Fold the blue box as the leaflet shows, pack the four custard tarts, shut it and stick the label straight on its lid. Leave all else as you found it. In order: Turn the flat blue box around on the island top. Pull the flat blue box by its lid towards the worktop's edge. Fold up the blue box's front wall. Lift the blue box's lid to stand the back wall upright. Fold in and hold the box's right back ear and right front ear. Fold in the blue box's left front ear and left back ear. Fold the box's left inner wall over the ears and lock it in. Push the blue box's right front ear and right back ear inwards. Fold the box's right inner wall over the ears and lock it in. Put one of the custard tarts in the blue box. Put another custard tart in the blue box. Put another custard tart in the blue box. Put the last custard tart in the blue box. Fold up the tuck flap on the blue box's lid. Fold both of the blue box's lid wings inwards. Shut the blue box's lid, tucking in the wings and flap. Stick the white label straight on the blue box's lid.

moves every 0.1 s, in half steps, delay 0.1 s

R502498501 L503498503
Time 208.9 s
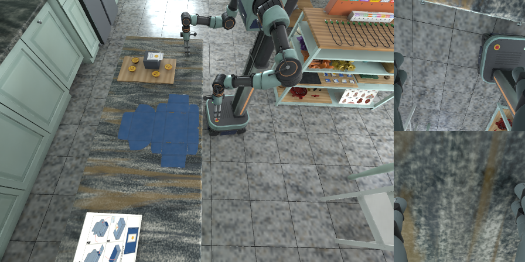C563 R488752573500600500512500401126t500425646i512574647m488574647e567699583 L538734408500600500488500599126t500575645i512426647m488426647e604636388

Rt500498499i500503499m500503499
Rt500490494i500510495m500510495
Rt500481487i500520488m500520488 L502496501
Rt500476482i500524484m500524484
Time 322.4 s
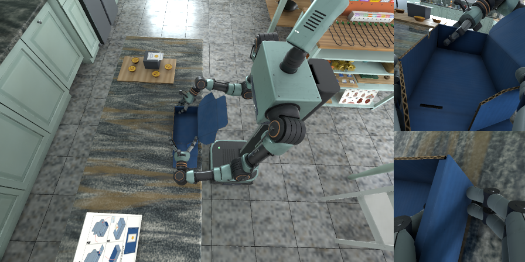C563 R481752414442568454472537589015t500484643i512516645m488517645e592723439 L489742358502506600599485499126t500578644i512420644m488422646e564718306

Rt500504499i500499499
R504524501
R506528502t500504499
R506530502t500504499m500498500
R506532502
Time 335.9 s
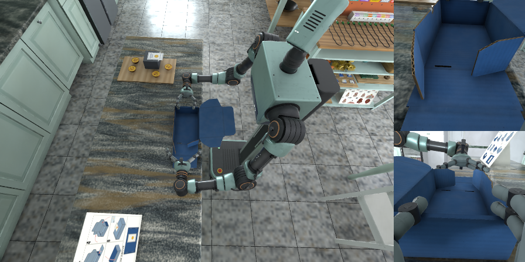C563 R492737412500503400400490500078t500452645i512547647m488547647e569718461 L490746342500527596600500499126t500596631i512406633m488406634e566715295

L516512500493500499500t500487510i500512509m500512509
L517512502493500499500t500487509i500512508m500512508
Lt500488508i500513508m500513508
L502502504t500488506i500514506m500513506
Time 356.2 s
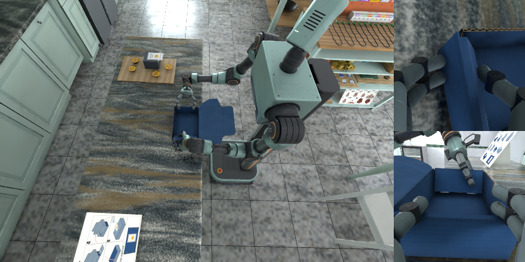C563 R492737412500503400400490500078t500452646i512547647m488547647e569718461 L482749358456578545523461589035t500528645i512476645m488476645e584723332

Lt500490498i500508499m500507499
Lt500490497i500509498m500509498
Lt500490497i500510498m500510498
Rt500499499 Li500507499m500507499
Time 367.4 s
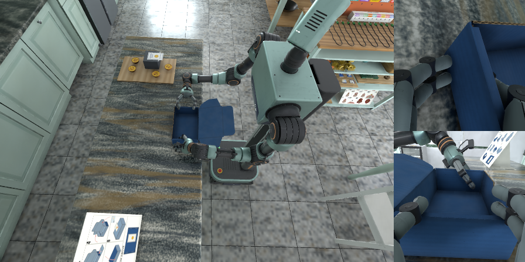C563 R492737412500503400400490500077t500453646i512547647m488548646e569718461 L480752356444567548530463588016t500517644i512484646m488484645e591723328

Rt500496499m500495500 L500538503t500498500
L503540503t500498500m500500501
L503542503
L503544503
L503546503t500496499i500502500m500501501
Lt500495499
Rm500495501 Li500502499m500501500
Rt500495500 Lt500494499i500502499m500502500
L503544503t500495499m500501500
Rm500494500 L503536503t500498500i500501500
L502528501t500501500i500499500m500499500
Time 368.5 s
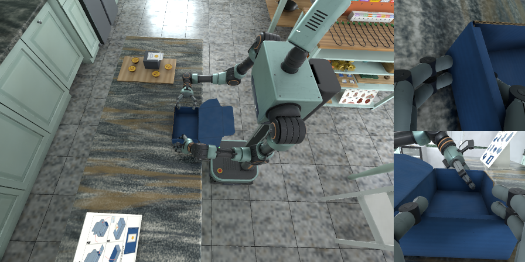C563 R492737412499502400400490500078t500452645i512547647m488548647e568718461 L480752356443568547530463588017t500519644i512484645m488485644e591723328

L500518500502506501500t500503500i500498500m500498500
L500510500t500503500i500496500m500496500
L498502499t500502500m500496501
L497494497
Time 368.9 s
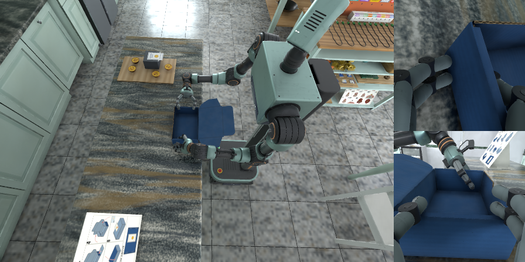C563 R492737412499502400400490500078t500451646i512547647m488546647e569718461 L480752356445568548531463588022t500523644i512482645m488484644e591723327

L496494499500502503500
R505524507t500498499m500497500
hold
hold
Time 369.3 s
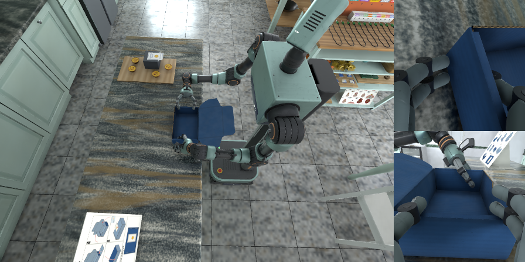C563 R492737412499502400400490500078t500451645i512547647m488546647e569718461 L480751356445567549532463587026t500523644i512480645m488481645e590723326

Rt500499500m500498500 L503482500500500494500
L506462500500500487500
L508450499503502481500i500497500m500498500
Rt500499500m500499500 L510448498503502479500t500501501i500496501m500497501
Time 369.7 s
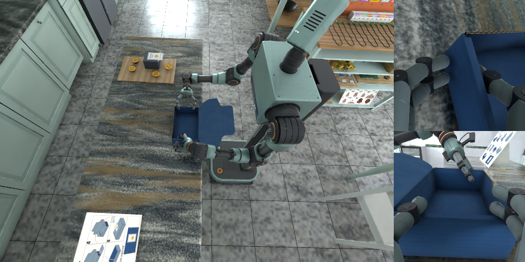C563 R492737412499502400400490500078t500451645i512547647m488546646e569718461 L481746355449570549530461587026t500523644i512480645m488481645e589723326

L514444496504504477500m500496501
Rt500499500 L517442493508506478500t500501501
L519448490511514491500
L519458490512520505500t500501500
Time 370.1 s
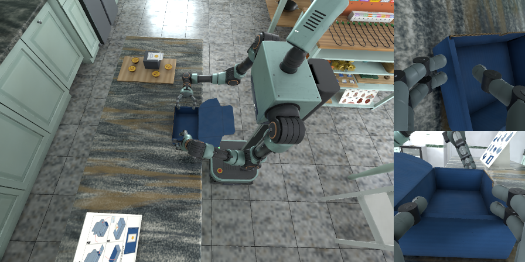C563 R492737412500502400400490500078t500451645i512547647m488546646e569718461 L485734354461575554527453584030t500525645i512477646m488477646e580723321

R505516504m500499501 L518472492511522518500m500499501
R505506507t500499500 L514482493513522525500
R505498507t500500501 L512486495513522527500
R503490505t500500501 L512486492512520529500
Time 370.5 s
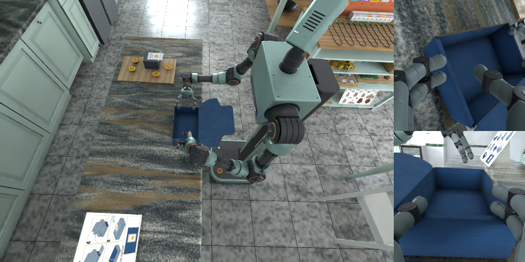C563 R492737412499503400400491500078t500451645i512547647m488547647e569718462 L488728352462564567546451574032t500525645i512476646m488476647e582721306

R506484505t500501500m500499500 L515486492511520528500
R508478507501502498500 L518486492509522529500
R508476507501504498500m500501499 L515488492512522529500
R509476508501506498500 L512488492512522529500
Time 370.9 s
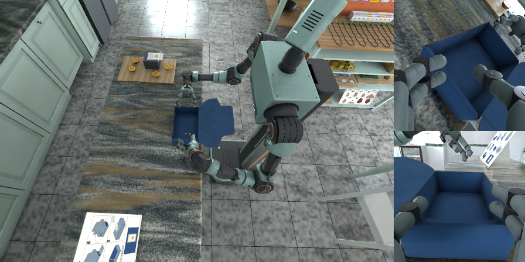C563 R493733413499504400400492501077t500452646i512547647m488546647e571718463 L491725351461551577567458561032t500525645i512476646m488476647e588717292

R512476510501508498500 L512488492511520528500
R512476513501508498500 L514488493512520529500
R514476515501508496500 L515488492511520528500
R517474514501508496500 L514486493511520528500
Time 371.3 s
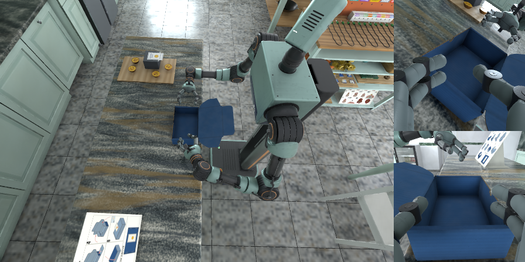C563 R495728416493506400400494506077t500452646i512547647m488547646e577718467 L494722349465536587583468547032t500525645i512476646m488476647e591713284

R517474517503510497500 L512486492512522529500
R517474517503510497500 L512488492512522529500
R515476516503510497500 L512486492509520529500
R517474517501510498500 L514486493509520529500
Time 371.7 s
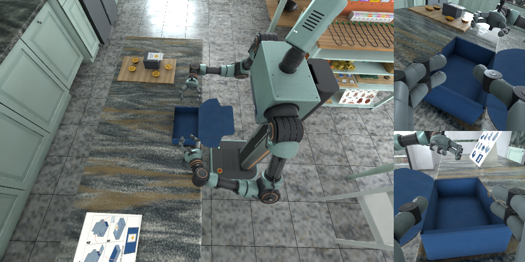C563 R498723419487508401401497513077t500452646i512547647m488547646e584716474 L496719348473522594594484531032t500525645i512476646m488476647e591711281

R517474517501510498500 L512486495511522528500
R515476516503510497500 L511488494511520528500
R509484511 L508490497507512517500
R505494504 L504496498502504507500
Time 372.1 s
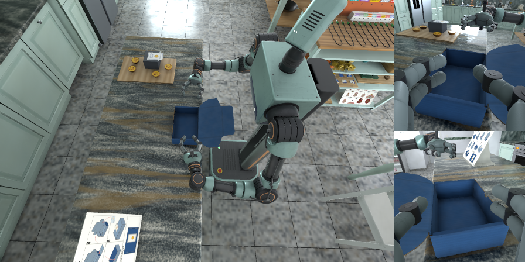C563 R500718423480511403402498520077t500452646i512547647m488547646e591713482 L498716346483511598599501517032t500525645i512476646m488476647e588711281

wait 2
L503500500
hold
R504498501 L504500501
R504500501 L507500501
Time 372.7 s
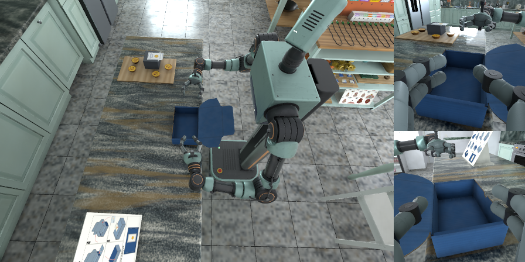C563 R500718423480510403402498520077t500452646i512547647m488547646e592712483 L499716346484510598599502516032t500525645i512476646m488476647e587711281

R503500503
hold
hold
hold
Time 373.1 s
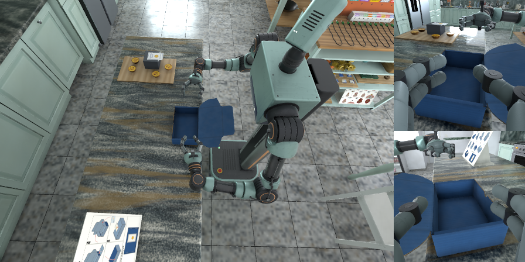C563 R501718423480510403402498520077t500452646i512547647m488547646e592712484 L499716346484510598599502516032t500525645i512476646m488476647e588711281

R503496500 L503496500
R503486500e501488498 L503484500e496488502
R503468500e500470497 L503468500e496470502
R503454500e500458500 L503454500500502500500e496458502
R503446500e499456504 L503446500e497456497
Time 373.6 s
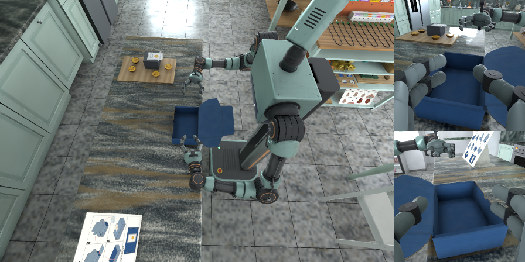C563 R501714423480510403402498520077t500452646i512547647m488547646e592708484 L499712346484510598599502516032t500525645i512476646m488476647e588708281

R503448500e500456503 L501448498500500500500e498456496
R502456501e498458499 L501456498e500458500
R501460498e500460497 L502460501e500460503
R501460498e500460497 L502460501e499460504
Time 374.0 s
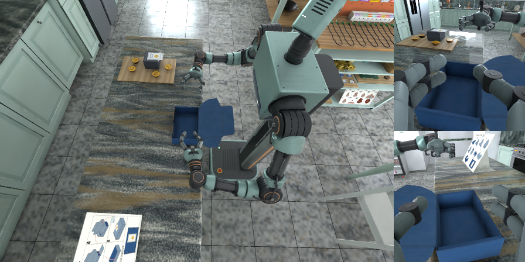C563 R501704423480510403402498520077t500452646i512547647m488547646e592699485 L499702346484510598599502515032t500525645i512476646m488476647e587698280

R503470500e499464492 L503470500e501464508
R502486501 L503486500
hold
hold
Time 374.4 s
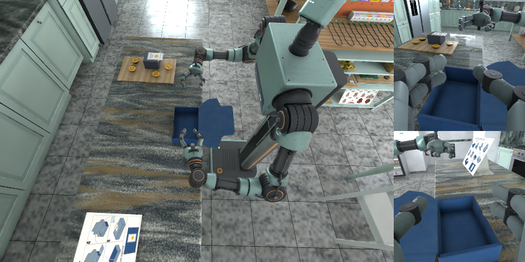C563 R501698423480510403402498520077t500452646i512547647m488547646e592692484 L499696346484510598599502515032t500525645i512476646m488476647e587691281

R503496500
hold
R500500506501504498500i500499500m500499500
R492504525504514490500t500501500
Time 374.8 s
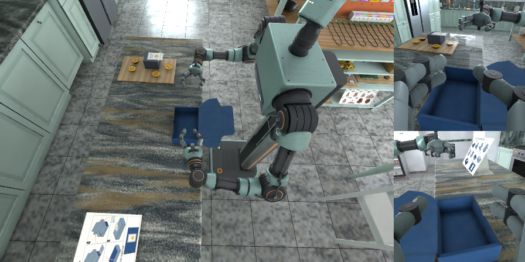C563 R501698423480510403402498520077t500452646i512547647m488547646e592692484 L499696346484510598599502515032t500525645i512476646m488476647e587692281

R484510547507524482500
R479514558508530478500
R477512557508530478500
R477512554508530478500
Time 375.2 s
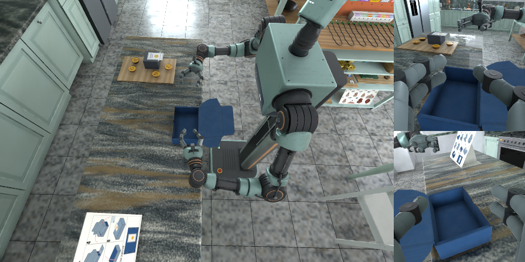C563 R497701431467518407407508535076t500453646i512546647m488546646e596686492 L499696346484510598599502515032t500525645i512476646m488476647e587692281

R477512554510530479500
R477512554510530479500
R477512554510530479500
R477512554508532478500
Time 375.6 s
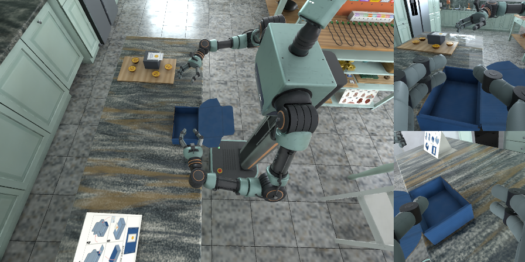C563 R491704443451530418419519555076t500453646i512546647m488546646e598677502 L499696346484510598599502515032t500525645i512476646m488476647e587692281

R476512556508532478500
R477512554511530478500
R477512554511530478500
R477512554508530478500
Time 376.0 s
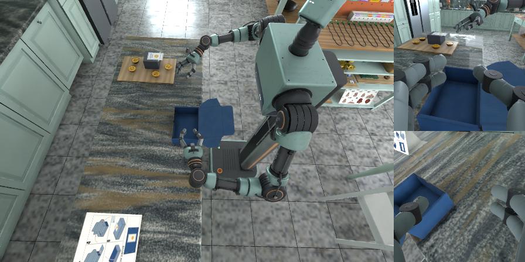C563 R485707456441544433437526573076t500453646i512546647m488546646e598669508 L499696347484510598599502515032t500525645i512476646m488476647e587692281

R476512556508532478500
R476512553510532479500
R476512553511530478500
R476512553510530477500
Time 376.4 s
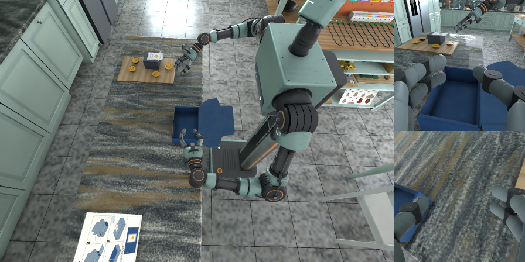C563 R480711468436558450460529587076t500453646i512546647m488546646e595666510 L499696347484510598599502515032t500525645i512476646m488476647e587692281

R474512554508532478500
R474512554508532478500
R476512553511530478500
R474512554511530478500
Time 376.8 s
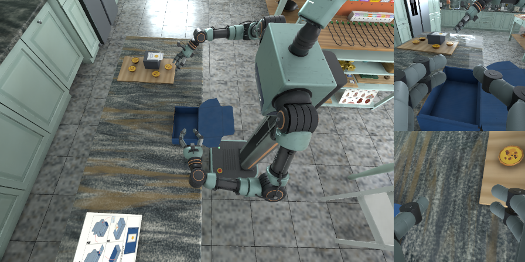C563 R474714480437571469485528595076t500453646i512546647m488546646e590671507 L499696347484510598599502515032t500525645i512476646m488476647e587692281

R474512554510530477500
R474512552508530478500
R473512553510530479500
R473512553511530478500
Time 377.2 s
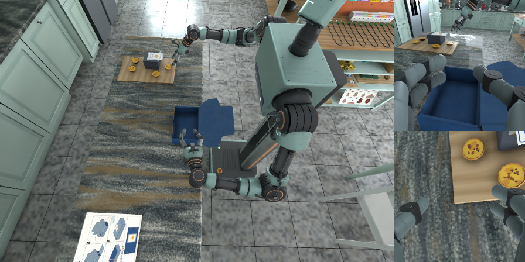C563 R468718493446583487511522597076t500453646i512546647m488546646e579678500 L499696347484510598599502515032t500525645i512476646m488476647e587692281

R473512553511530478500
R474512552511530478500
R474514554511530478500
R473512553510530479500
